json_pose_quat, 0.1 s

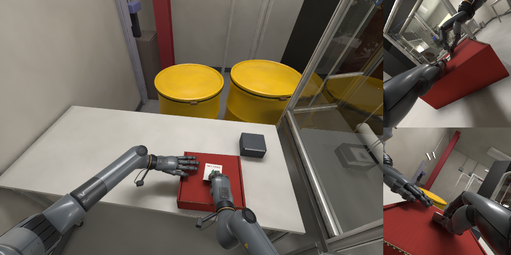R 467 -35 116, 62 20 -76, 77 0 63, 0, tips 17 41 122, 24 53 124, 6 53 123, -13 47 120. L 515 117 55, 15 -35 -92, -21 90 -38, 28, tips 58 -103 74, 33 -143 96, 6 -153 101, -22 -144 97. Base. Head 7 46. Camera 130 10 769, 69 8 -72, 12 -99 0
{"right": {"position": [0.467, -0.035, 0.116], "rotation": [0.170, 0.640, 0.686, 0.302], "gripper": 0.000, "thumb": [0.017, 0.041, 0.122], "index": [0.024, 0.053, 0.124], "middle": [0.006, 0.053, 0.123], "ring": [-0.013, 0.047, 0.120]}, "left": {"position": [0.515, 0.117, 0.055], "rotation": [0.054, -0.121, 0.973, -0.187], "gripper": 0.028, "thumb": [0.058, -0.103, 0.074], "index": [0.033, -0.143, 0.096], "middle": [0.006, -0.153, 0.101], "ring": [-0.022, -0.144, 0.097]}, "base": [0.000, 0.000, 0.000], "head": [0.119, 0.800]}

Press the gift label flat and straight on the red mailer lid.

{"right": {"position": [0.467, -0.035, 0.114], "rotation": [0.170, 0.641, 0.686, 0.301], "thumb": [0.019, 0.052, 0.118], "index": [0.023, 0.043, 0.120], "middle": [0.006, 0.052, 0.123], "ring": [-0.013, 0.045, 0.118]}, "left": {"position": [0.515, 0.116, 0.051], "thumb": [0.058, -0.104, 0.074], "middle": [0.006, -0.152, 0.102]}}
